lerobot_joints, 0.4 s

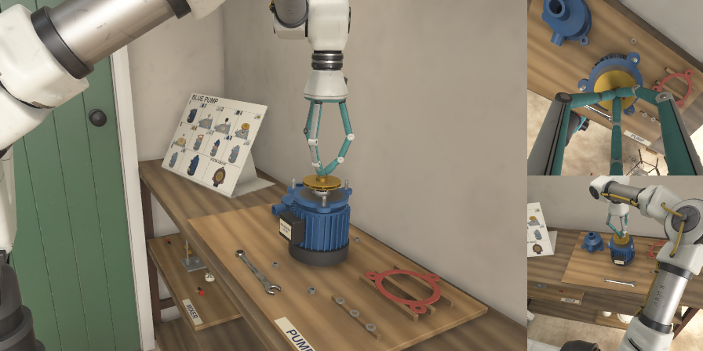R joints 129 18 -120 89 124 -75 144, 628 -50 203, 0 0 -100, 7 -100 0, 3, tips 0 -6 198, 9 2 198, -5 6 198. Torso joints 302. Camera 176 -742 460, 40 86 -31, 91 -42 1
{"j1.pos": 128.7, "j2.pos": 17.8, "j3.pos": -120.1, "j4.pos": 89.1, "j5.pos": 123.7, "j6.pos": -75.2, "j7.pos": 143.9, "grip.pos": 1, "thumb_x.pos": 0.0, "thumb_y.pos": -5.8, "thumb_z.pos": 198.0, "index_x.pos": 8.8, "index_y.pos": 2.1, "index_z.pos": 198.3, "middle_x.pos": -5.1, "middle_y.pos": 6.4, "middle_z.pos": 198.0, "t1.pos": 301.8}

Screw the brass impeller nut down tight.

{"j1.pos": 128.6, "j2.pos": 17.7, "j3.pos": -120.3, "j4.pos": 89.1, "j5.pos": 123.7, "j6.pos": -75.0, "j7.pos": 144.6, "grip.pos": 10, "thumb_x.pos": 0.0, "thumb_y.pos": -17.1, "thumb_z.pos": 199.3, "index_x.pos": 14.7, "index_y.pos": 8.8, "index_z.pos": 199.6, "middle_x.pos": -14.3, "middle_y.pos": 8.3, "middle_z.pos": 199.4, "t1.pos": 301.5}
